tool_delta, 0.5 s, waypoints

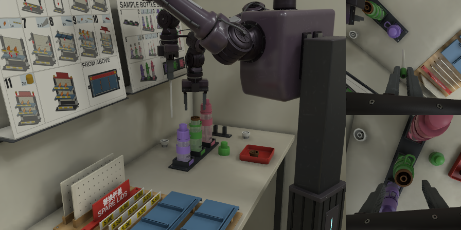R 85 409 1507, 0 100 0, 100 0 0, 66. L -16 240 1346, 0 100 0, 19 0 -98, 11. Base. Camera 632, -1 28 96, 100 3 0

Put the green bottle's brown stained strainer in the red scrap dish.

R500501540500500500500 L500499500500500500497 B500500500
